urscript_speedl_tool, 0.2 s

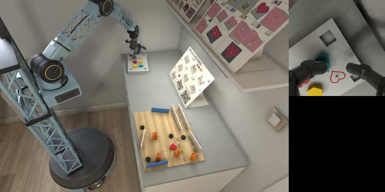R -72 924 1471, 7 99 10, 54 -12 83, 37, tips 0 -31 157, 30 121 160, 0 29 160, -30 124 157. Camera 966, 1 71 70, 100 -1 0

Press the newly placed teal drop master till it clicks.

speedl(in_tool([-0.001, -0.004, 0.042, 0.00, 0.00, 0.00]), a=5)
rq_move(191)
set_thumb([0.000, 0.000, 0.000])
set_index([0.000, -0.003, 0.005])
set_middle([0.000, 0.000, 0.000])
set_ring([0.000, 0.000, 0.000])
